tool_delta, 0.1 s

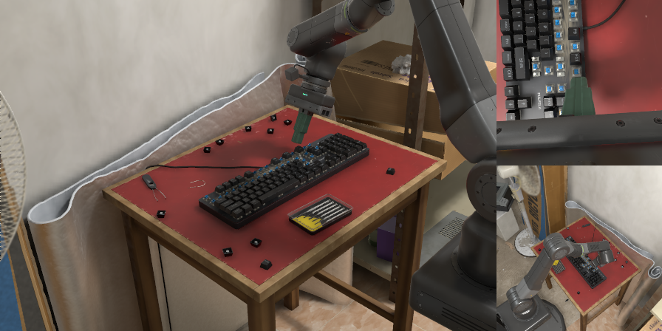R 89 652 1276, -34 89 -31, -69 0 73, 0. Base. Camera 710, -2 49 87, 100 5 0

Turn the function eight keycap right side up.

R495526493504481489527 B500500500
